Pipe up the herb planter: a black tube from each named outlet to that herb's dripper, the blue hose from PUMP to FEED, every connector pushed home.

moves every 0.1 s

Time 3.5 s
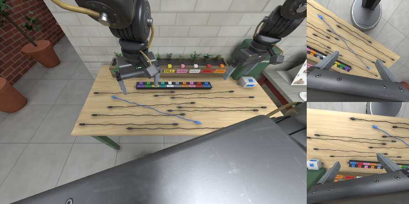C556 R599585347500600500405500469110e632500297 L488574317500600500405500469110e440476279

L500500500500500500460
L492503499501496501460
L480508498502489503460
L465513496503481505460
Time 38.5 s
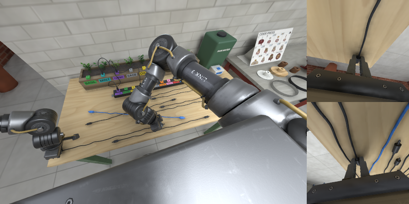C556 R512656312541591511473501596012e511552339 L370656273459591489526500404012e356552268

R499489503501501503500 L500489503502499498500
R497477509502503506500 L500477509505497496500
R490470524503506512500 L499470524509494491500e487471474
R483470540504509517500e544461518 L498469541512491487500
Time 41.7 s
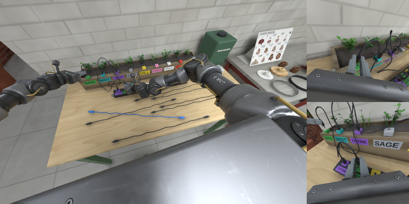C556 R448638384433542561568500574012e551575349 L378618394526542587596500471012e363569273

hold
R498502497 L503503499
R495505495500501501500 L506505498501499499500
R496507495 L505506498
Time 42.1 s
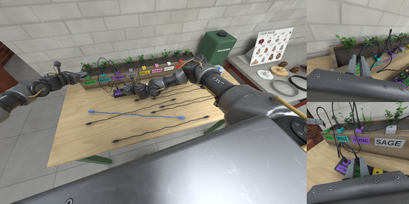C556 R446639382433542562568501573012e550576348 L380620394526541587596500472012e363570273

R499507498 L501507499
R500509500500499499500 L500511500499500500500
R500512501499499498500 L500514501497500500500
R500515501498499497500 L499519501496500501500
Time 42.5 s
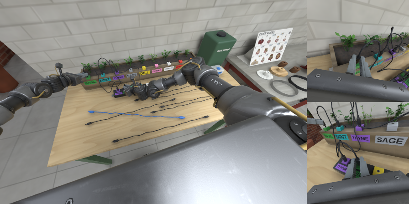C556 R446641383433541562568500573012e548578348 L379622394526541587596500472012e363572274

R500520501497500497500 L499525501494500501500
R500523501497500496500 L498529501494500501500
R500527501496499495500 L497533501493500500500
R500525502 L497534501
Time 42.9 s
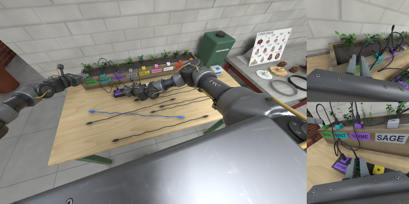C556 R445644385433542562568500573012e545580349 L378624396526542587596499472012e364573278

L497533501492500501500
hold
hold
R500513500498500497500 L499516501497500500500
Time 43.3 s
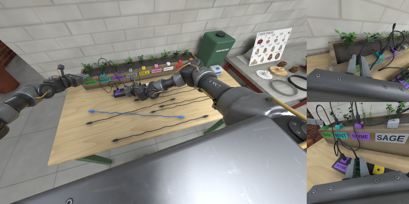C556 R445644385433541562568500573012e546580349 L378624396526542587596500472012e364574278

R500504499500500499500e502496502 L500505501500500500500e494495495
R500500499500500500500e502495502 L501499500500500500500
R500498499500500501500 L501497500500500500500
R500499499 L501499501
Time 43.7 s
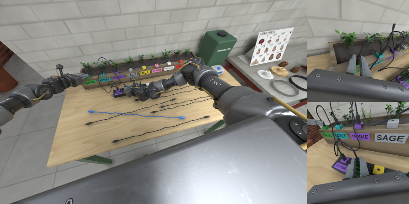C556 R446643382433541562568500573012e548578347 L380624393526541587596500472012e363571273

R500502500499499500500 L500502501499500500500
L500503501
hold
R500503499500500499500
